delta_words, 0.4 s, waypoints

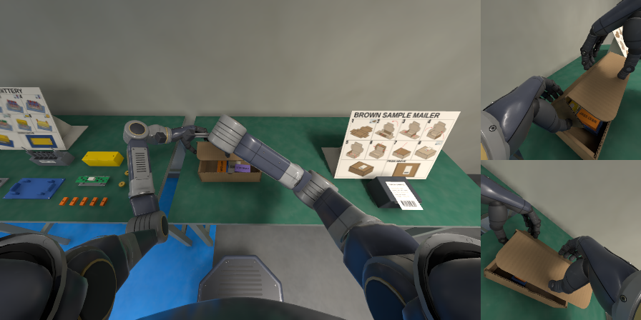R -44 441 402, 0 99 13, 0 -13 99, 61, tips 15 9 125, 21 84 126, 4 84 125, -12 85 122, -28 87 109. L -154 494 450, 55 84 -6, -53 29 -80, 57, tips 15 -12 125, 21 -83 125, 4 -83 125, -12 -81 122, -27 -82 110. Base. Head 0 53. Camera 645, 0 80 61, 100 0 0

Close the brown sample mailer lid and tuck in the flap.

R right 1 down 28 near 2 tipaway 14 close 1t500501500i500500500m500500500r500500500l500500500 L left 38 up 12 open 1t500503499i500500500m500499500r500497500l500497500 B500500500 E499500
